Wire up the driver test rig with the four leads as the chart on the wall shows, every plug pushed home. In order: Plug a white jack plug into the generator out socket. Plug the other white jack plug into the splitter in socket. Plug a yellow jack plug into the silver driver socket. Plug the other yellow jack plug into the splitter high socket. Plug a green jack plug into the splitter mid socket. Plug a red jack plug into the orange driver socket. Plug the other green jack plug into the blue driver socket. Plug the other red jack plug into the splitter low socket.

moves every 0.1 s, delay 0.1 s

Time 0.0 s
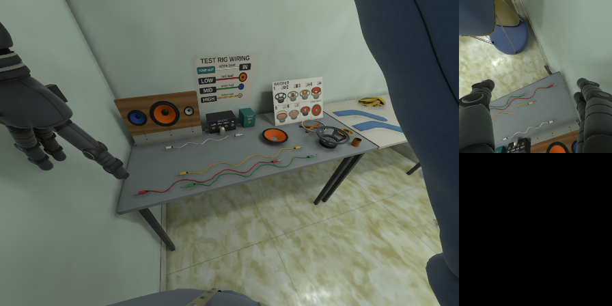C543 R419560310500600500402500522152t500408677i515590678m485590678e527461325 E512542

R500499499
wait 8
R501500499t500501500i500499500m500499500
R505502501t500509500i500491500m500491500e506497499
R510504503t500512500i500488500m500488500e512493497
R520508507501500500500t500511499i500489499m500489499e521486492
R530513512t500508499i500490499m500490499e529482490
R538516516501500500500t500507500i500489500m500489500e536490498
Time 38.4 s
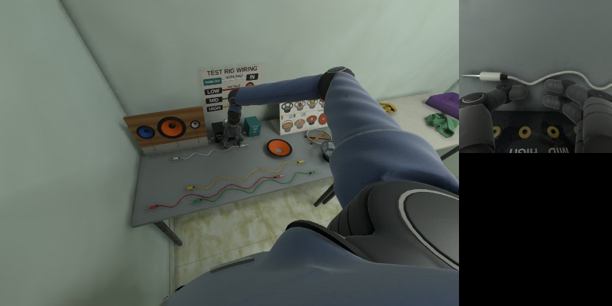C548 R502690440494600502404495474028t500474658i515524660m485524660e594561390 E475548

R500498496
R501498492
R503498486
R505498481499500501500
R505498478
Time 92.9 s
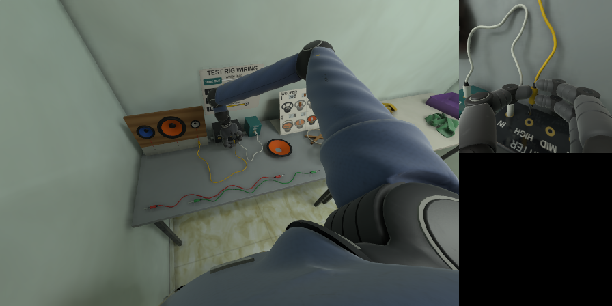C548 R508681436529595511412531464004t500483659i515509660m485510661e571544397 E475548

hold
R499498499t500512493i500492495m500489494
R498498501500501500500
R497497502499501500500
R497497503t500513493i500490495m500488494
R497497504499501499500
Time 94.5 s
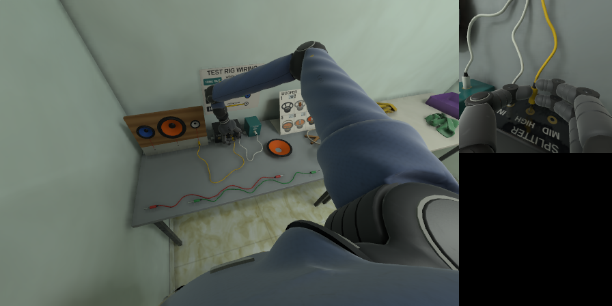C548 R505680442530595508411531465004t500483660i515509661m485510661e566545397 E475548

hold
R499498502t500519488i500485491m500483490
hold
Rt500520486i500485490m500482489
R499498499
Rt500521486i500484490m500481489
hold
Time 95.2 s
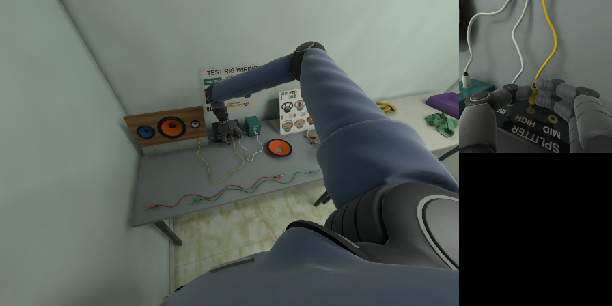C548 R505680443530595508411531465004t500483660i515509661m485510661e566545398 E475548

hold
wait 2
R499497502
R498497505
R497497507
R497497508
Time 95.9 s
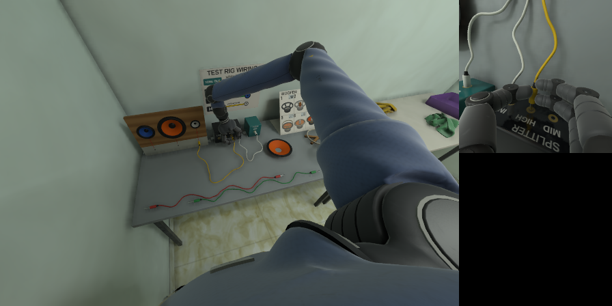C548 R505680444530595508411531465003t500484660i515509661m485510662e565545398 E475548

R497497507
R497496509
R497497510t500522485i500483489
R496497511
R497497510
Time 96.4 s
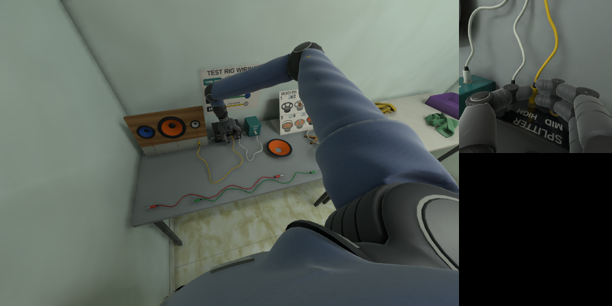C548 R504680447530595508411531465003t500484660i515509661m485510662e563545398 E475548

R497497509
hold
hold
R498498504
R499498502
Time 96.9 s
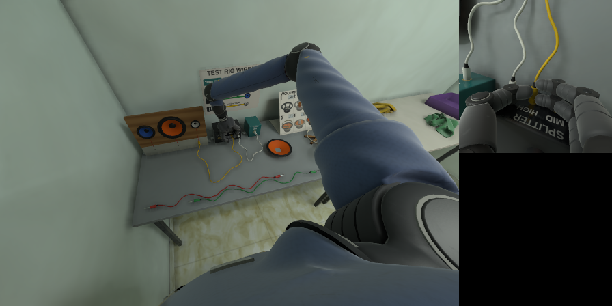C548 R503680448530595508411531465003t500484660i515509661m485510662e562546399 E475548

R499498501
hold
hold
R499498500t500519487i500485490m500483489
R500498499t500508494i500497495m500495494
R500498498t500495497i500511498m500510497
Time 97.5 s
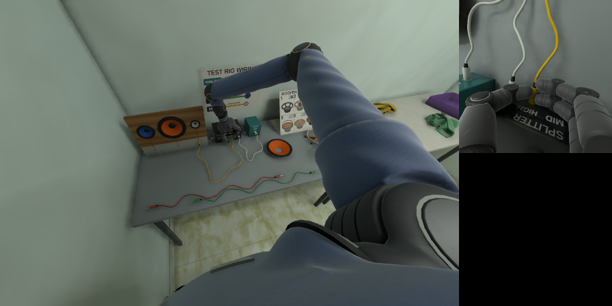C548 R504680447530595508411531466003t500484660i515509661m485510662e563545398 E475548

Rt500490500i500514499m500513498
R498494497t500488501i500516501m500515500
R499491496t500492501i500509501m500509501
R501487492t500498500i500503501e497488500
R506484487m500500501e499479499
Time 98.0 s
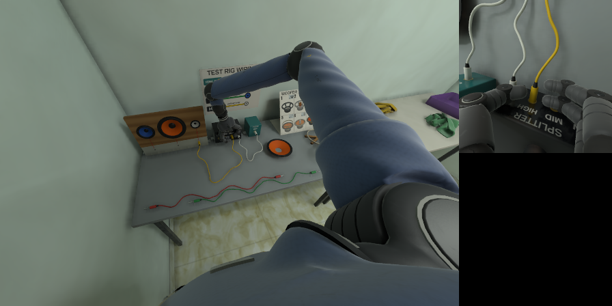C548 R504678446530595508411531465030t500473659i515525660m485525660e564542397 E475548

R514482482500501500500t500501500m500499500e512480497
R525484478499502500500e528489495
R534487476499505501500e539494493
R540492475499508502500e545499491
R542496476499512502500e547501489
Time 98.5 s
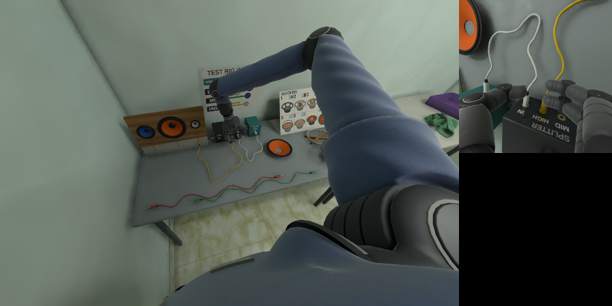C548 R516671436529595507409530470028t500474659i515524660m485524660e581534394 E475548

R542499477500516503500
R541500478500518503500
R541499479500518504500
R542500479500518504500
R542500479500518504500e548506478
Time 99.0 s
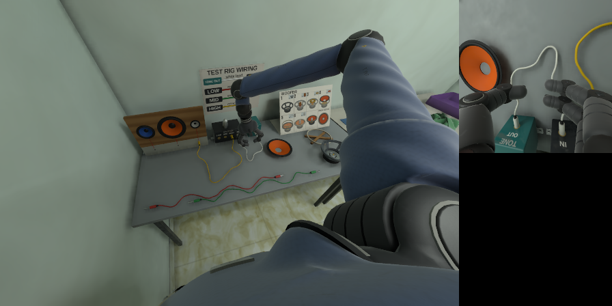C548 R538671424524597500403524498028t500474659i515524660m485524660e608537385 E475548

R542500479501518503500
R541499479501518503500
R542501478501518503500
R542500478502518503500
R542500478502518503500
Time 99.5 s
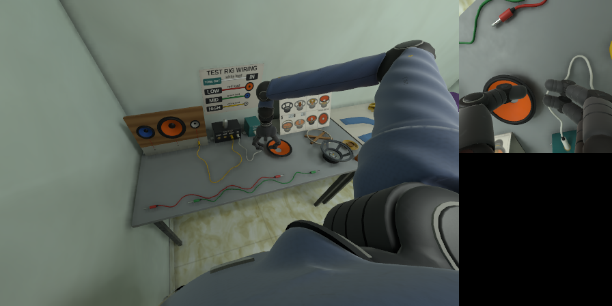C548 R560672414517599496406517531028t500474659i515524660m485524660e634541369 E475548

R541500478502518503500
R541501478502518503500
R542500478502519503500
R542500478503519502500
R542500478503518502500
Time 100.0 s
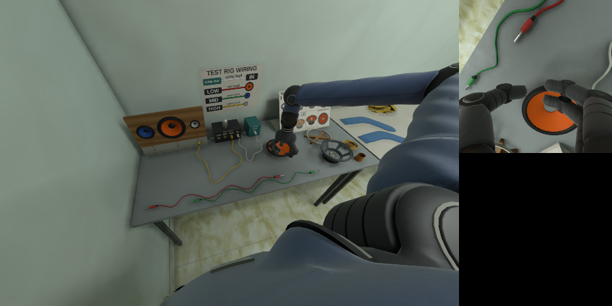C548 R582672403509599496422510561028t500474659i515524660m485524660e658548346 E475548

R542500478503518502500
R542500478503518501500
R540501478504518501500
R539503479504518501500
R537507480503517501500
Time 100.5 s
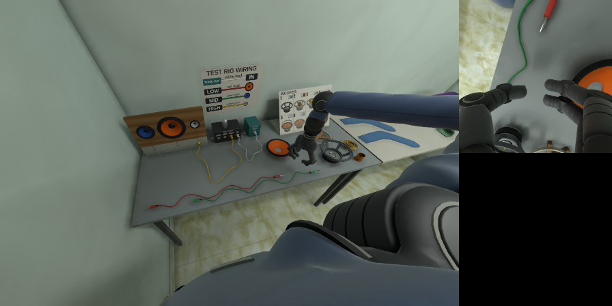C548 R604673392505600500447503584028t500474659i515524660m485524660e674555319 E475548

R533512482503516500500
R527516485503515500500
R521516489503512500500e508500479
R514513492502509500500
R508508494502505499500
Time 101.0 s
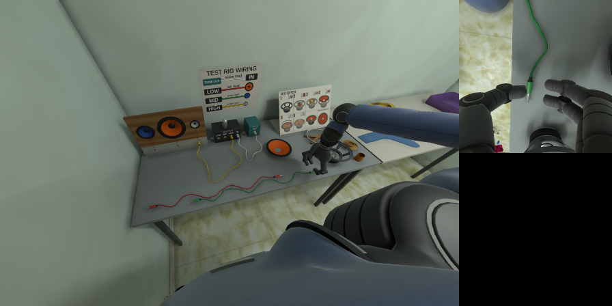C548 R619681385505600503471498596028t500474659i515524660m485524660e680556305 E475548

R503502497501502500500
hold
hold
hold
R498502498501498499500
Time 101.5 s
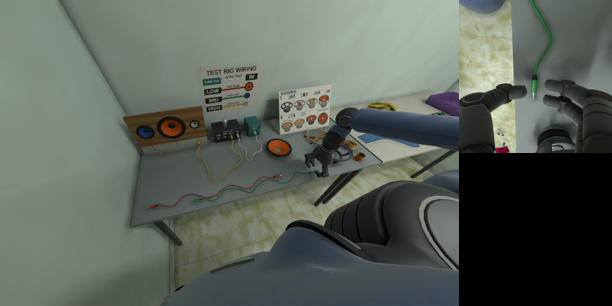C548 R620683384505600504474497596028t500474659i515524660m485524660e680557304 E475548

R497505497501496499500
R497508496500495500500
R497509496500495500500
R498510497501497500500
R499509499
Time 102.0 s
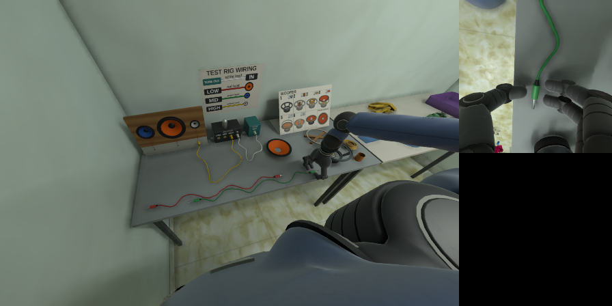C548 R619688383505600505467497594028t500474659i515524660m485524660e680556305 E475548

R500507498
R499504498
R499502498
hold
hold
Rt500504501i500495500m500495500
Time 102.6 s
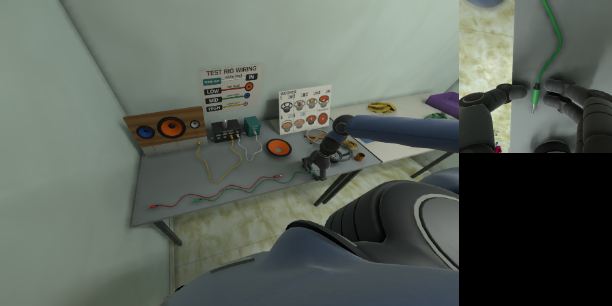C548 R619690383505600506467497594028t500474658i515524660m485524660e680556306 E475548

hold
R499501499m500495500
Rt500503501i500496501m500495500
Ri500496501m500495500
Rt500502501i500496501m500495500
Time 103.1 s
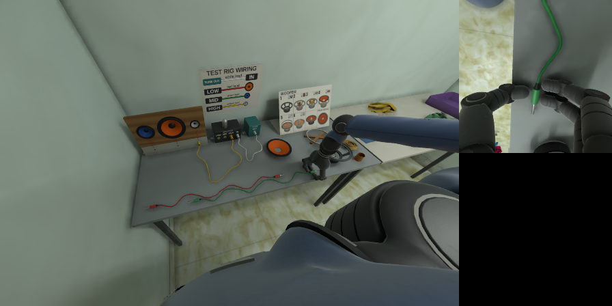C548 R619690383505600505467497594016t500479658i515518660m485517660e680556306 E475548

R500500498t500503501i500495501m500495500
Rt500504501i500495501m500495500
R500501498t500504500i500495500m500495500
Rt500499500i500495500m500500499
Rt500503498i500497499m500497498
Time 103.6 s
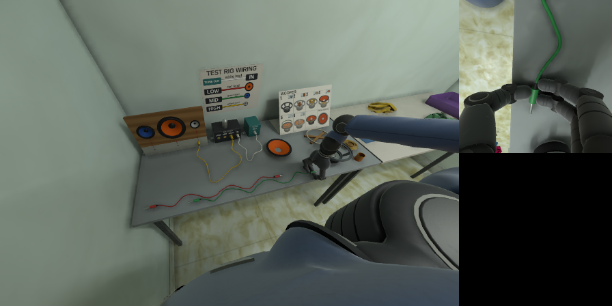C548 R619690383505600506467496594008t500482658i515512660m485512661e680556306 E475548

Rt500510495i500492496m500491495
Rt500517490i500487492m500485492
Rt500518489i500486492m500484491
Ri500486492
Rt500517490
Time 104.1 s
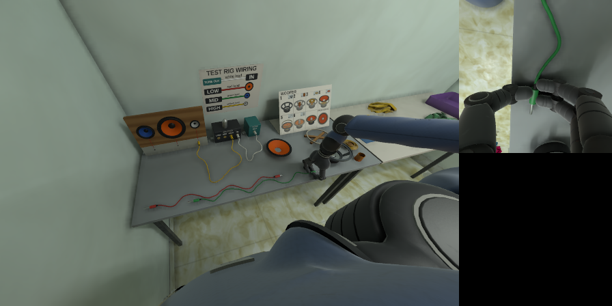C548 R619690383505600506467496594004t500484657i515511659m485511659e680556306 E475548

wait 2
R500496498
R499493498
R496486501500498500500
R492479504500496500500
R485472509499493500500
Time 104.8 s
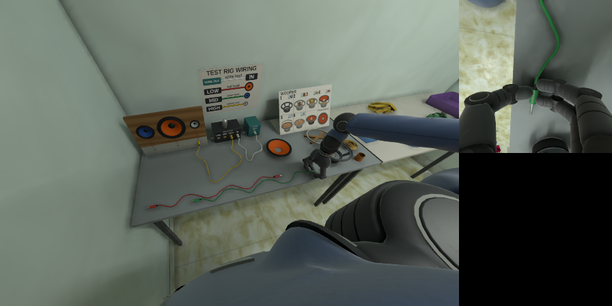C548 R617684384505600506463496593004t500484657i515511659m485511660e680556305 E475548

R479468514499489500500
R472464520499486501500
R469463522498484501500
R467462524498483501500
R467462524498483500500
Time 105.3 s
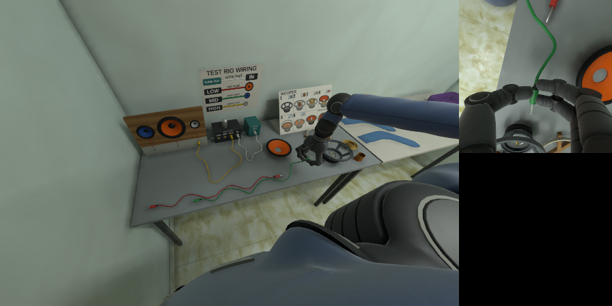C548 R603667394502600505441497581004t500484657i515511659m485511660e675554317 E475548

R466462523498483500500
R467463522498483500500
R476473516498487500500
R485483510499492500500
R490488506500495500500
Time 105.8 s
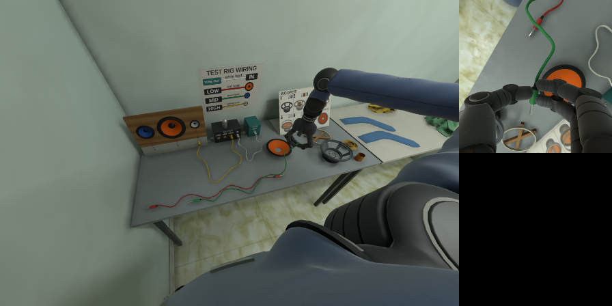C548 R590652404500600502423499563004t500484657i515511659m485511660e668551331 E475548

R490487505500495500500
R489487506499495500500
R489487507499495500500
R484485510499493500500e488479515
R473481515499488500500e480474526
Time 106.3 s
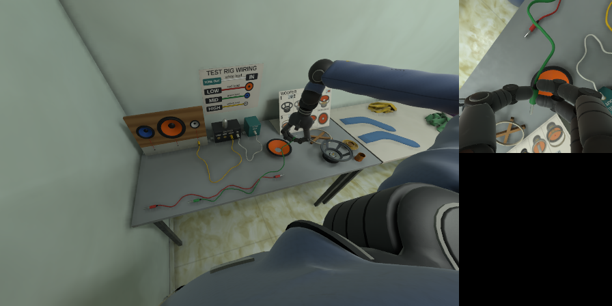C548 R584646408500600501417500556004t500484657i515511659m485511660e664547337 E475548

R460479521499484500500e472473536
R451484523499481500500e464474542
R449493521500482500500e464478539
R451504517500484500500
R450506516501485500500
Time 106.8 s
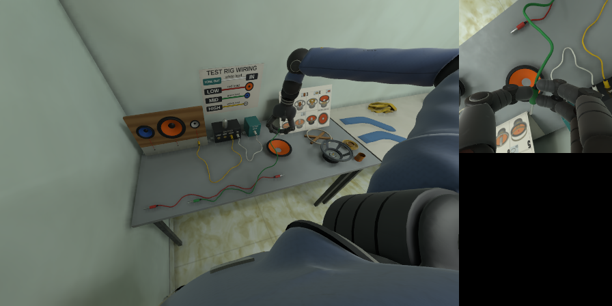C548 R559642421500600499403501526004t500484657i515511659m485511660e646534358 E475548

R448507516501484500500
R448507517501484500500e458491533
R448508516500484500500e456494532
R449509514501485499500e453497531
R450514511501485497500e448497531
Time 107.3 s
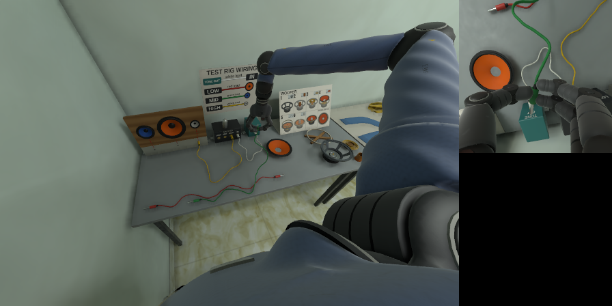C548 R532648429503600500400503497004t500484657i515511659m485511660e621529376 E475548

R451519507502486494500e442498531
R451523503503487491500e434501531
R452527499504487489500e429505529
R453529497505487488500e425508526
R457529498505488489500e428511521
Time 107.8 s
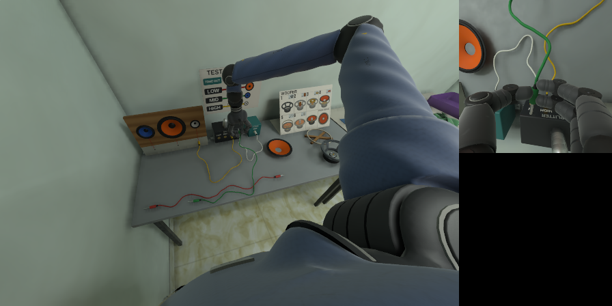C548 R507662431520598507406521473004t500484657i515511659m485511660e585529392 E475548

R463528498505490491500e437513515
R473527499504493493500
R483525500503496496500
R491523502502498498500
R497520502
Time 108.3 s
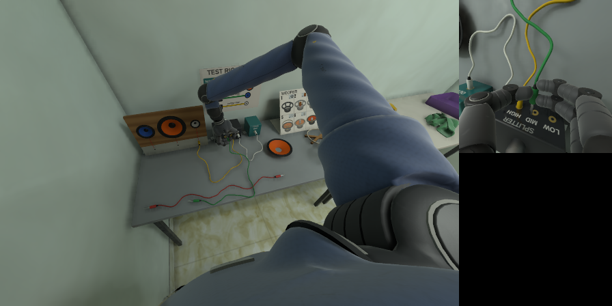C548 R497675432528595513411531466004t500484657i515511659m485511660e562536397 E475548

R498515501
R499510500
R499504500
hold
hold
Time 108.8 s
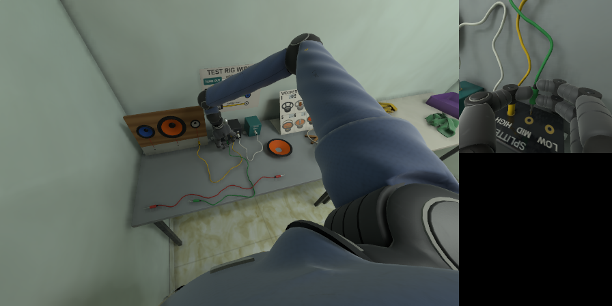C548 R497680433528595514412531466004t500484657i515511659m485511660e560539398 E475548

hold
R499499500
R499499502
R498498503499500500500
R498498503498501500500
R498498504
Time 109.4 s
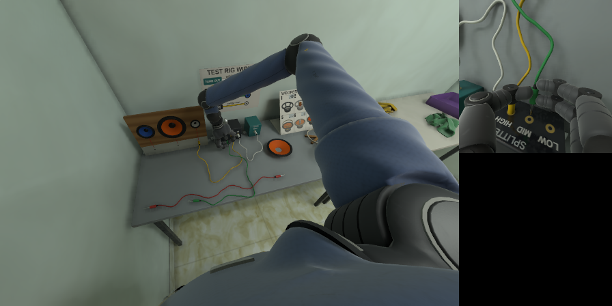C548 R496680434528595513411531465004t500484657i515511659m485511660e559540398 E475548

R499498504499501499500
R499498504
R498498504
R498498504500500500500
R499498503e496499500
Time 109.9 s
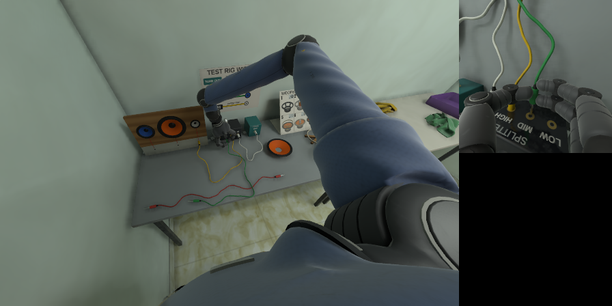C548 R495680437529595511411531466004t500484657i515511659m485511660e557540398 E475548

R499498503
R498498504
R497498504
R498498504
R498498503
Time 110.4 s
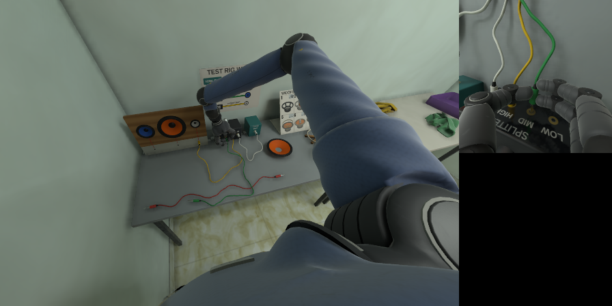C548 R495680440529595511411531466004t500484657i515511659m485511660e556539398 E475548

hold
hold
R499498502
R498498504
R497498506
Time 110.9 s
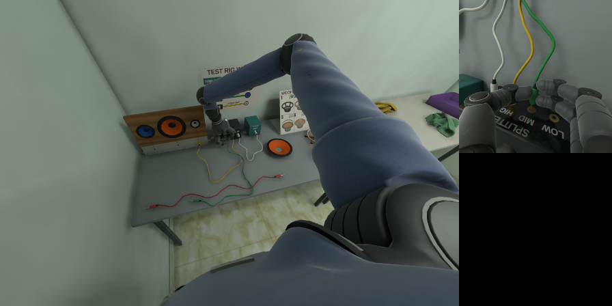C548 R494680441529595511411531466004t500484657i515511659m485511660e555540398 E475548

R498498506
R498497506
R497497507
R497497508
R497497509
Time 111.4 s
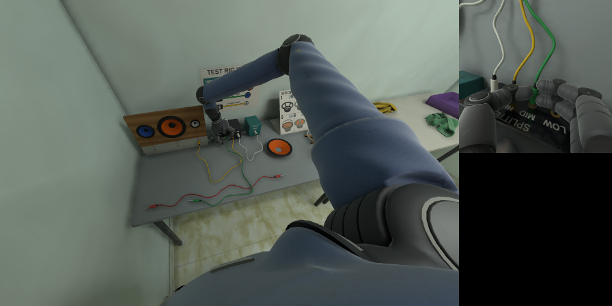C548 R494680444529595511411531466004t500484657i515511659m485511660e553540399 E475548

R497497509t500518489i500485492m500483491
R497497507
R497497506
R498497505
R498498502
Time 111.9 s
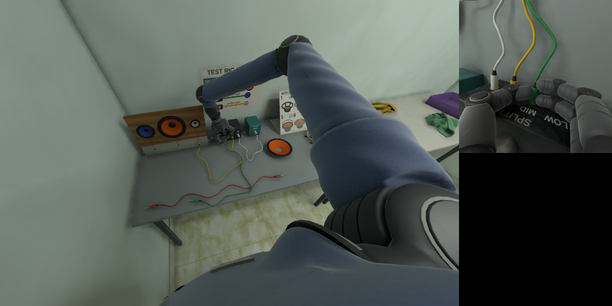C548 R493680446529595511411531466004t500485658i515511659m485511660e552541399 E475548

R499498500
R499498499
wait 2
R499498499t500516490i500487493m500485492
R500498499t500506496i500498497m500496496
R500498498t500494501i500510500m500509499
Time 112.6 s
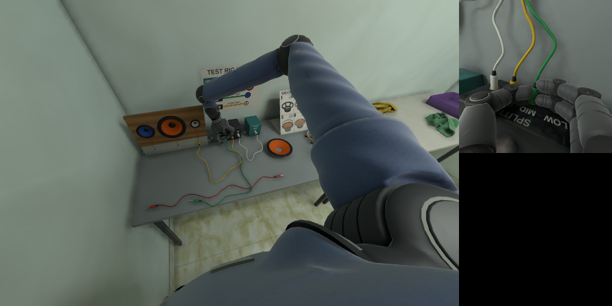C548 R493679445529595511411531466004t500484658i515511660m485511660e553540398 E475548

Rt500490501i500514501m500513500
R499495497t500488501i500514501m500514501
R498492495t500492501i500508501m500511501
R496487490t500498500i500502500m500504500
R493484484m500499500
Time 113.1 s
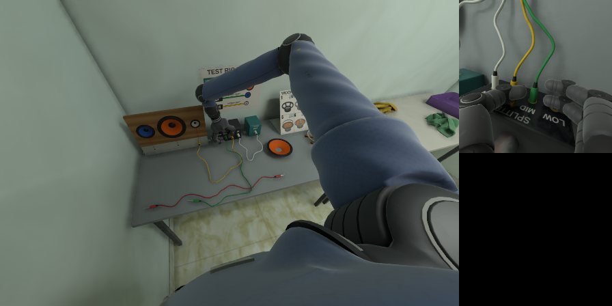C548 R493677443529595511411531466031t500473659i515525660m485527660e554539398 E475548

R488482474500499500500m500498500e497489499
R482483466500498500500e488482499
R477487459500496501500e484478498
R473492456499492502500e486484498
R470497454499488503500e490495499
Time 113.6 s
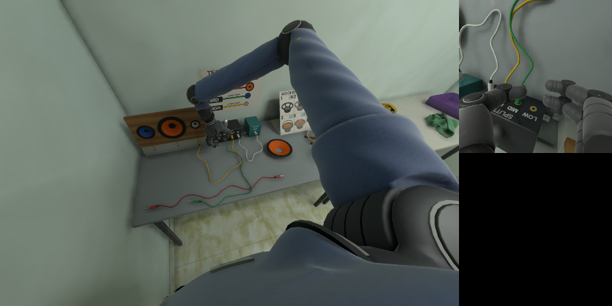C548 R483671425526596514413530460028t500474659i515525660m485525660e550529397 E475548

R468498456499485504500e492499500
R467499457498482505500e491500500
R466500457498481505500e493508501
R466499457498482505500e492512501
R466500457498482505500
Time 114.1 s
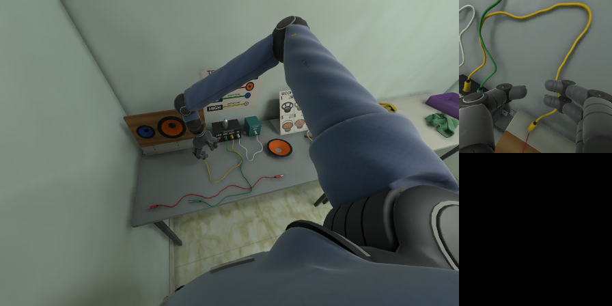C548 R465671403514597518428522434028t500474659i515525660m485525660e544530397 E475548

R466500457497482505500
R466500457497482504500
R466500457497481504500e483505500
R466500458496481504500e481505499
R466500458496482504500e482505499
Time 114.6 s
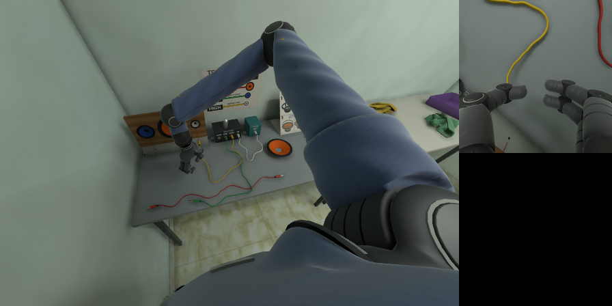C548 R445672379500599514457513411028t500474659i515525660m485525660e534532397 E475548

R466501457496482504500e480506498
R466500458496482504500e480507498
R466500458495481503500e477508497
R466500458495481503500e478508497
R466501458495482503500e476509496
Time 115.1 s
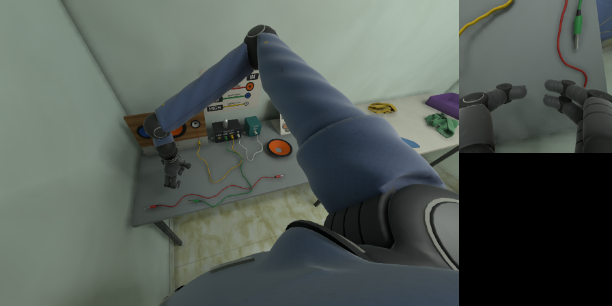C548 R427673356491599505489504401028t500474659i515525660m485525660e521534395 E475548

R466501458495482503500e474510495
R467502460495482502500e473510494
R469507463496483502500e472513493
R472512466496484502500e474516493
R478514473496486501500
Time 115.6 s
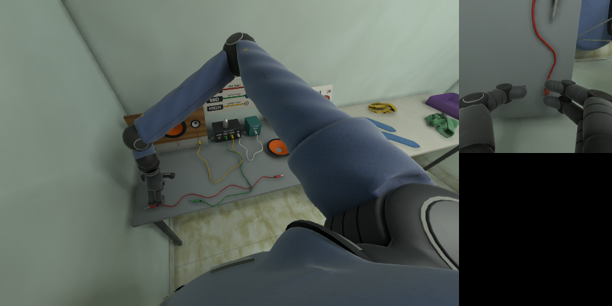C548 R412676338488599495518497402028t500474659i515525660m485525660e504539391 E475548

R483516480496489501500
R489513486497492501500
R494509492499495501500
R497503496
hold
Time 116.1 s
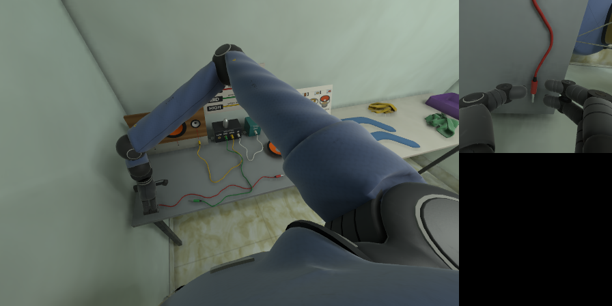C548 R406682332488599489531493405028t500474659i515525660m485525660e499545389 E475548

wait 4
R499500499
hold
hold
hold
R500502499500499500500
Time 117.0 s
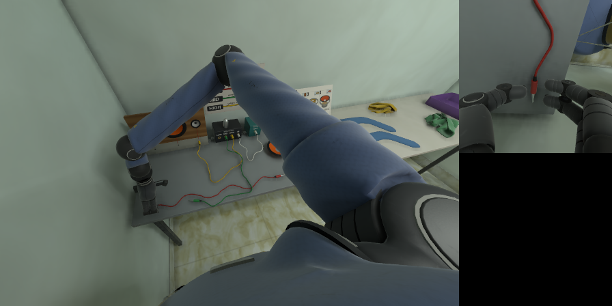C548 R406682332488599489531493405028t500474659i515525660m485525660e499545390 E475548

R500506499500498500500
R500510499500497500500
R499511499
R499511500500499500500
R500510499
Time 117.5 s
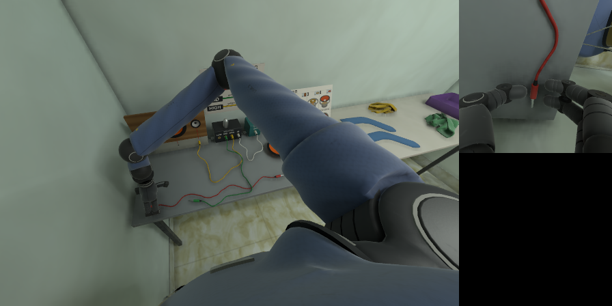C548 R406687332489599488534493406028t500474659i515525660m485525660e498549389 E475548

R500508499
R500505499
R500503499
hold
hold
Rt500503501i500496501m500495500
